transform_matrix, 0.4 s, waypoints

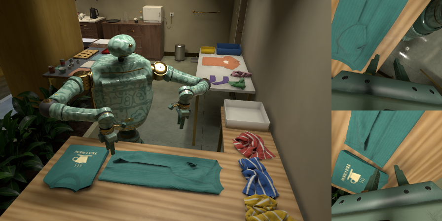R 461 -153 1015, 0 0 -100, 94 35 0, 41. L 367 277 1020, 0 -12 -99, -99 10 -1, 41. Base. Camera 1420 -168 1801, -81 27 -51, 32 95 0
right matrix: -0.348 0.937 0.003 0.461 0.937 0.348 0.003 -0.153 0.002 0.004 -1.000 1.015; gripper: 0.041
left matrix: -0.105 -0.994 -0.001 0.367 -0.987 0.104 -0.120 0.277 0.119 -0.011 -0.993 1.020; gripper: 0.041
base: 0.000 0.000 0.000

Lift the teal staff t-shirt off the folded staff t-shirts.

right matrix: -0.500 0.866 0.001 0.456 0.866 0.500 0.002 -0.165 0.002 0.002 -1.000 0.983
left matrix: -0.525 -0.851 -0.022 0.377 -0.846 0.524 -0.100 0.190 0.097 -0.034 -0.995 0.995
